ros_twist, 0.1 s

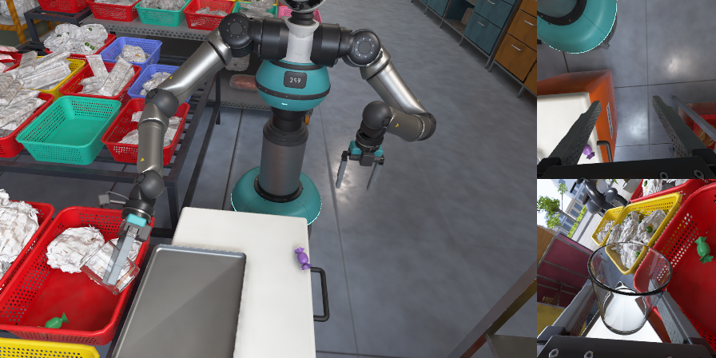R 637 -372 169, 91 -14 -40, -41 -48 -77, 73. L 279 196 196, 0 0 -100, -1 100 0, 80. Camera 1062 -79 831, -77 3 -63, -4 100 9

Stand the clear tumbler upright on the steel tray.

right_twist: {linear: {x: -0.026, y: 0.131, z: 0.008}, angular: {x: -1.20, y: 0.22, z: 0.72}}
right_gripper: {position: 0.063}
left_twist: {linear: {x: 0.000, y: 0.000, z: 0.000}, angular: {x: 0.00, y: 0.00, z: 0.00}}
left_gripper: {position: 0.080}
